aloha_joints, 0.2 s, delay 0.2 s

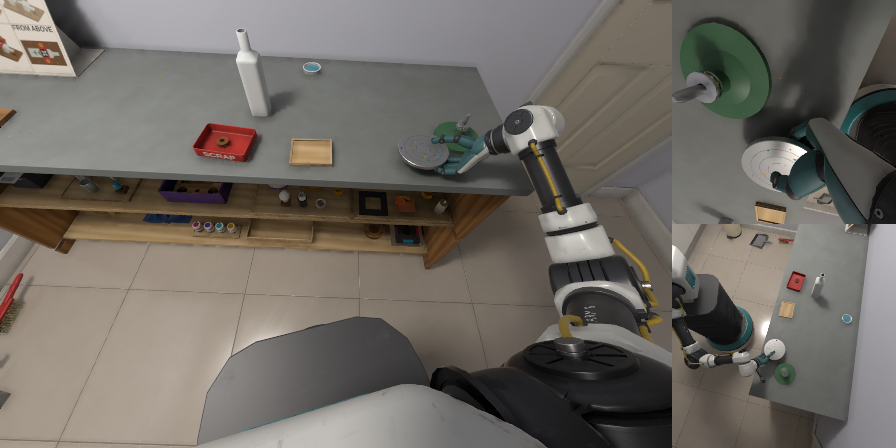R joints 26 55 93 80 -79 141, 568 -424 52, 70 66 -26, -19 -17 -97, 29, tips 15 25 124, 21 68 125, 4 69 125, -12 69 122, -28 71 109. Torso joints 216. Base. Camera 140 -23 512, 48 -14 -87, -23 -97 3
[0.456, 0.965, 1.627, 1.400, -1.382, 2.466, 0.30, 0.015, 0.025, 0.124, 0.021, 0.068, 0.125, 0.004, 0.069, 0.125, -0.012, 0.069, 0.122, -0.028, 0.071, 0.109, 0.216, 0.000, 0.000, 0.000]

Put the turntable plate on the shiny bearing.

[0.454, 0.969, 1.628, 1.403, -1.379, 2.466, 0.21, 0.015, 0.029, 0.124, 0.021, 0.065, 0.125, 0.004, 0.064, 0.125, -0.012, 0.069, 0.122, -0.028, 0.071, 0.109, 0.216, 0.000, 0.000, 0.000]
